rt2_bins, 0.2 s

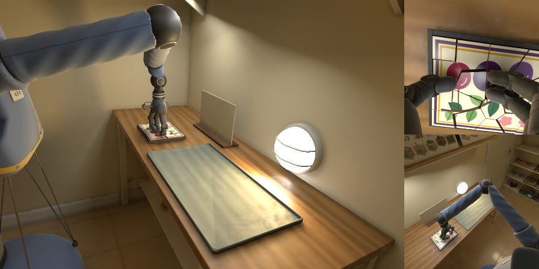R 675 155 31, 1 0 -100, -23 97 0, 45, tips 0 -34 159, 15 33 160, -15 34 161. Base. Camera 472 -1061 519, 32 87 -37, 95 -31 7

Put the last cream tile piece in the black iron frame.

0 128 128 145 128 128 128 173 128 128 128 128 128 128 128 128 128 128 128 128
